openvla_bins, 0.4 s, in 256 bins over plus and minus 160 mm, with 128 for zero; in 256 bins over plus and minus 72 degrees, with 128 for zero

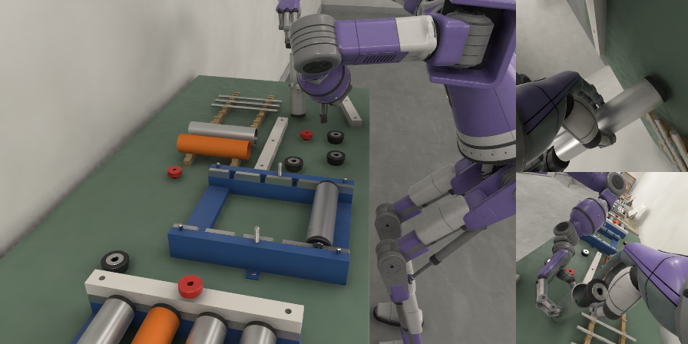R 103 -394 1281, 5 93 36, -22 36 -91, 40, tips 15 19 124, 24 75 125, 6 74 125, -10 43 55. L 127 -268 1324, -73 -21 64, -68 28 -68, 42, tips 15 -17 124, 21 -74 126, 4 -74 126, -12 -73 121. Base. Camera 1345, 1 -86 -51

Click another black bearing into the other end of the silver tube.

137 136 129 128 128 128 68 128 128 128 128 128 128 128 128 128 128 128 128 128 128 128 128 128 128 71 128 128 128 128 128 128 128 128 128 128 128 128 128 128 128
